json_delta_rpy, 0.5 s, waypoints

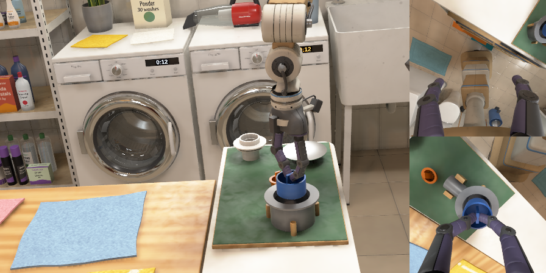R 398 -331 125, 0 0 -100, -15 99 0, 0, tips 0 -9 145, 0 8 146. L 283 -29 292, 0 0 -100, 0 -100 0, 126, tips 0 75 146, 0 -74 147. Base. Camera 934 606 711, -33 -85 -41, -91 40 -11

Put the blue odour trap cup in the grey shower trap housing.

{"right": {"position": {"x": 0.4, "y": -1.6, "z": -36.4}, "thumb": {"thumb_x": 0.0, "thumb_y": 15.8, "thumb_z": -7.6}, "index": {"index_x": 0.0, "index_y": -23.8, "index_z": -12.8}}, "left": {"position": {"x": -0.1, "y": 0.0, "z": 0.1}}, "base": {"forward": 0.1, "left": 0.0, "turn_left": 0.0}}
